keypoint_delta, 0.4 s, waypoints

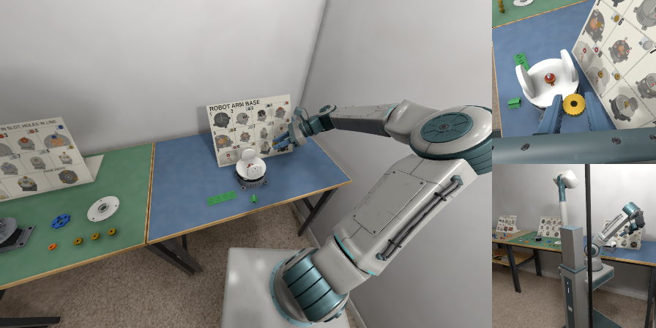R 130 472 543, -78 62 5, 6 0 100, 29. Base. Head 2 48. Camera 644, 0 74 67, 100 0 0

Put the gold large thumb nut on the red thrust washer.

R420516468499492485488492469 E500499
